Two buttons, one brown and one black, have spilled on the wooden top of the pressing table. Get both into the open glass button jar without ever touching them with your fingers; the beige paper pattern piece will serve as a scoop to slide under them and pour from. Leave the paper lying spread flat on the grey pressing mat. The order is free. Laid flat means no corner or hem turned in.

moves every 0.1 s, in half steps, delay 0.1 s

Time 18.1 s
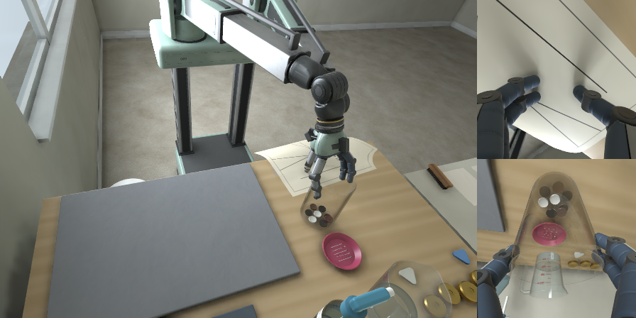C546 R574633360525589463583500556091t500445646i512553647m488553647e544578404 L578666410500600500452500412042t500530645i512471647m488472647e572600434

R499502502 L499502502500498500500
hold
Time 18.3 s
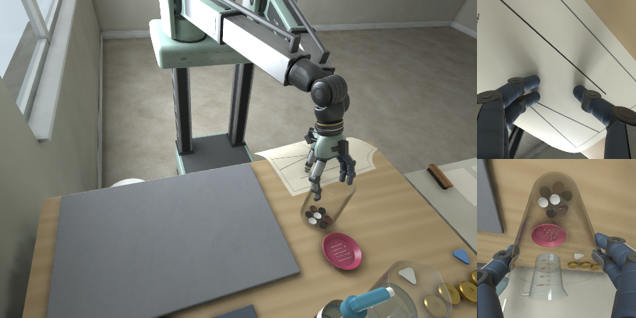C546 R574634360525589462583500556091t500445646i512553647m488553647e545580404 L578666410500600500453500412042t500530645i512471647m488471646e572600435

hold
Li500497500
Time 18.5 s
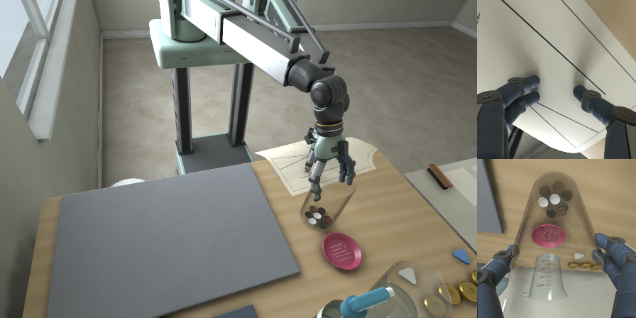C546 R574634360525589462583500556091t500445646i512553647m488553647e544580404 L578666410500600500453500411042t500530645i512471647m488471646e572600435

hold
Lm500499501
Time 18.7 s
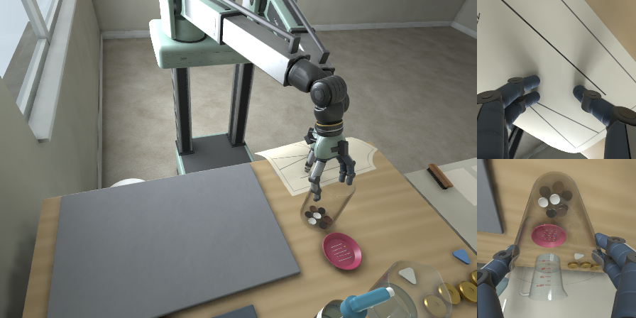C546 R574634360525589462583500556091t500445646i512553647m488553647e544580404 L578666410500600500453500411042t500530645i512471646m488471646e572600435

Li500498501
hold
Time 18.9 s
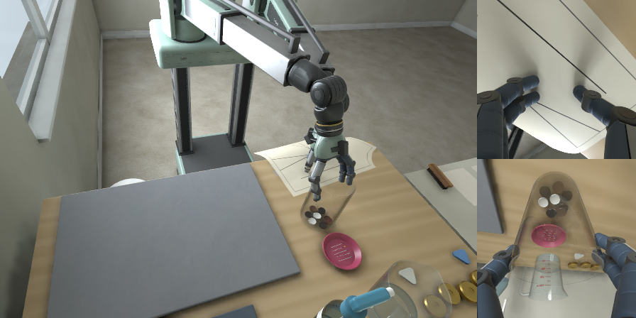C546 R574634360525589462583500556091t500445646i512553647m488553647e544580404 L578666410500600500453500411043t500530645i512470646m488471646e572600434

Li500499501
hold
hold
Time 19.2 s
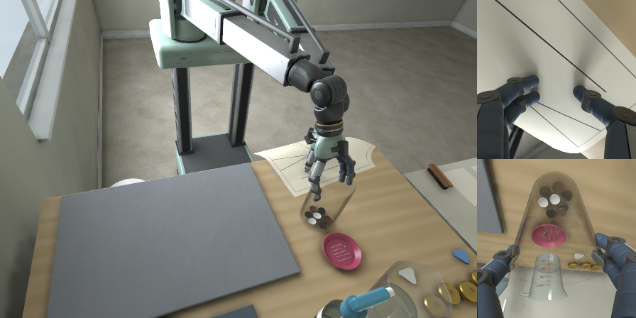C546 R574634360525589462583500556092t500444646i512553647m488553647e544580404 L578666410500600500453501411043t500530645i512470647m488471647e572600434

R500498500t500526499i500479499m500479499 Li500499500
Rt500509500i500493500m500493500
Rt500499500i500501500m500501500 Li500500501m500499500
Rt500497500i500503500m500503500 Li500500501
Rt500496500i500505500m500505500
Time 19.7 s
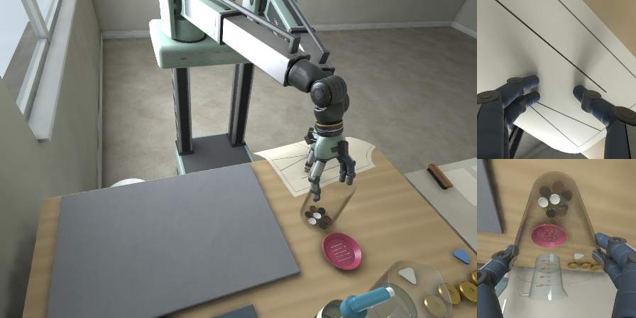C546 R574634360525589462583500556095t500443645i512554646m488554646e545580403 L578666410500600500453501411042t500530645i512470647m488471647e572600434

Rt500490500i500511500m500511500 Li500499500
Rt500492500i500509500m500509500 Li500500499m500501500
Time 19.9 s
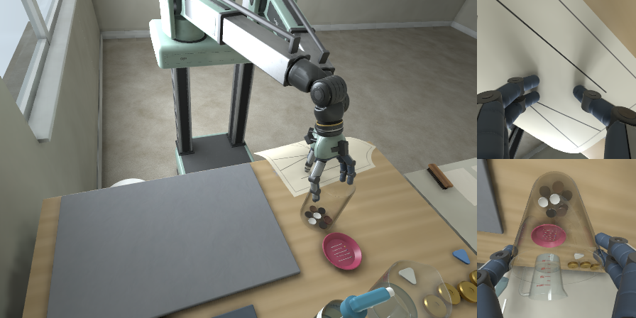C546 R574634360525589462583500556100t500440646i512557647m488557647e545580404 L578666411501600500453501411043t500530645i512471647m488471647e572600434

Rt500496500i500505500m500505500 Li500500499
Li500500501
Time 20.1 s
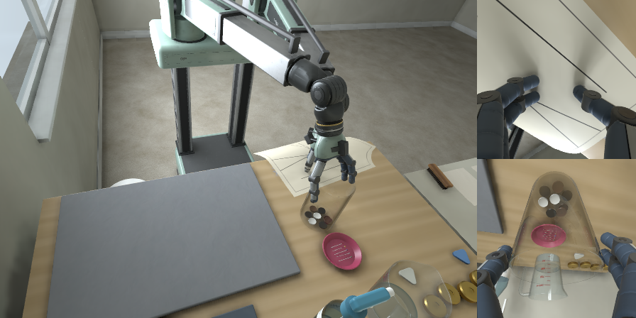C546 R574634360525589462583500556113t500434646i512564647m488564647e545580404 L578666411500600500453501411042t500530645i512471646m488471647e572600435

Li500500501
Rt500501500
R499486502
R499472502
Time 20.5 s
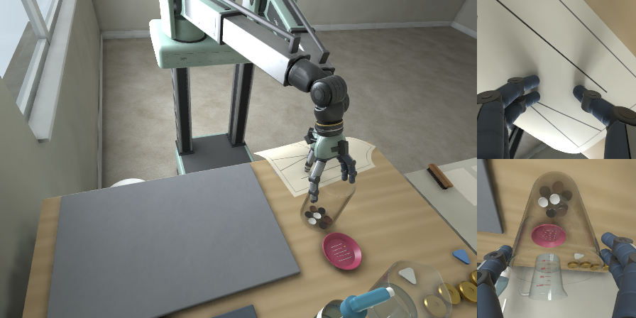C546 R574634360525589462583500556113t500434646i512564647m488564647e545580404 L578666411500600500453501411042t500530645i512471647m488471647e572600435

R499448504
R498432506 Li500501500
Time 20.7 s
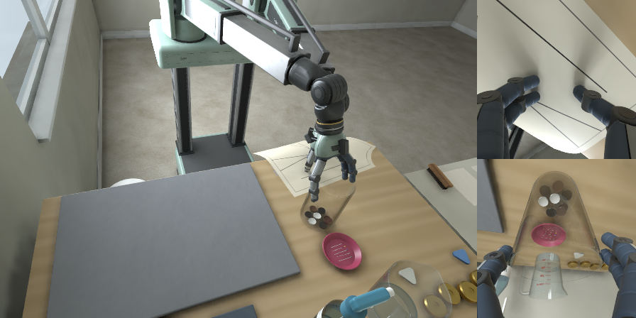C546 R574633360525589462583500556112t500435646i512564647m488564647e544579404 L578666411500600500453501411042t500530645i512471647m488471647e572600435

R498432506
R497442503
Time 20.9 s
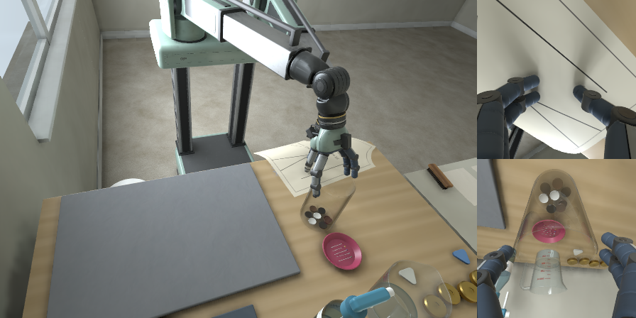C546 R574626361525589462583500556112t500435646i512564647m488564647e544572404 L578666411500600500454501411042t500530645i512471647m488471647e572600435

R499464502
hold
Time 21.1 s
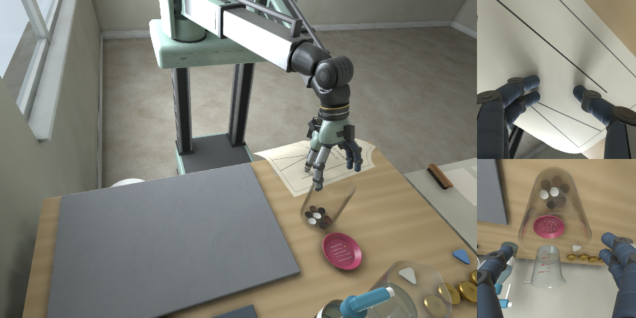C546 R574622361525589462583500556112t500435646i512564647m488564647e544569404 L578666411500600500454501411042t500530645i512471647m488471647e572600435

hold
hold
